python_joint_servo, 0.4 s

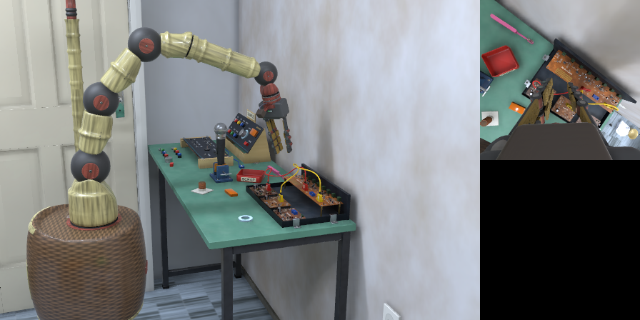R joints -8 12 18 80 5 54 -45, 698 114 186, 26 11 -96, 75 -65 13, 32. Torso joints 16. Base. Camera 343 -1860 707, 10 96 -27, 99 -10 0
arm.servo_j([-0.138, 0.211, 0.313, 1.399, 0.089, 0.941, -0.781])
arm.gripper.move(0.032)
torso.move(0.016)
base.move(0.000, 0.000, 0.000)

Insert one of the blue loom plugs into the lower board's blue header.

arm.servo_j([-0.310, 0.281, 0.285, 1.325, 0.038, 1.059, -0.858])
